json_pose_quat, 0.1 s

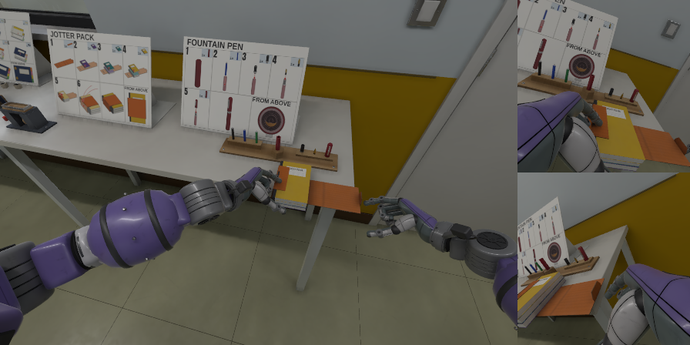R 537 -179 -2, -2 85 -53, 100 2 0, 55, tips 15 -1 124, 15 94 125, 6 44 74, -10 40 66. L 514 58 51, 21 -74 -64, -96 -27 -1, 55, tips 15 1 125, 15 -94 125, 6 -44 75, -10 -40 67. Base. Head 14 46. Camera 140 19 511, 68 17 -72, 24 -97 0
{"right": {"position": [0.537, -0.179, -0.002], "rotation": [0.348, -0.613, -0.622, -0.340], "gripper": 0.055, "thumb": [0.015, -0.001, 0.124], "index": [0.015, 0.094, 0.125], "middle": [0.006, 0.044, 0.074], "ring": [-0.010, 0.040, 0.066]}, "left": {"position": [0.514, 0.058, 0.051], "rotation": [0.255, 0.719, -0.549, 0.342], "gripper": 0.055, "thumb": [0.015, 0.001, 0.125], "index": [0.015, -0.094, 0.125], "middle": [0.006, -0.044, 0.075], "ring": [-0.010, -0.040, 0.067]}, "base": [0.000, 0.000, 0.000], "head": [0.241, 0.799]}

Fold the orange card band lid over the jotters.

{"right": {"position": [0.537, -0.165, -0.008], "rotation": [0.346, -0.614, -0.623, -0.339], "middle": [0.006, 0.044, 0.075], "ring": [-0.010, 0.040, 0.067]}, "left": {"position": [0.514, 0.059, 0.047], "rotation": [0.257, 0.722, -0.547, 0.337], "gripper": 0.054, "thumb": [0.015, 0.001, 0.124], "index": [0.013, -0.093, 0.125], "ring": [-0.010, -0.040, 0.066]}}
